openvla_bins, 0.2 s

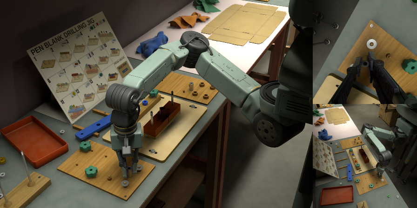R -79 189 1116, 3 83 56, -100 7 -4, 14. Base. Camera 1668, -3 -83 -56

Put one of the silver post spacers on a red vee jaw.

128 118 122 128 128 128 0 128 128 128
